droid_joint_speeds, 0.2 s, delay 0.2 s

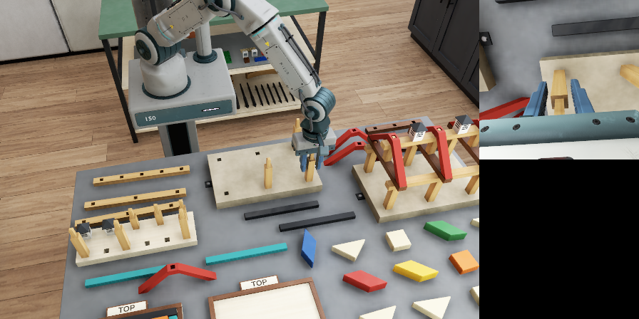R joints -39 46 6 93 -7 42 48, 474 381 942, 1 0 -100, 0 -100 0, 34. Torso joints 611. Base. Camera 1224 60 1816, -68 10 -73, 19 98 -4

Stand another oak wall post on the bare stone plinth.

[0.02, -0.20, 0.02, -0.05, 0.03, 0.25, -0.03, 0.69, 0.000, 0.000, 0.000, 0.00]
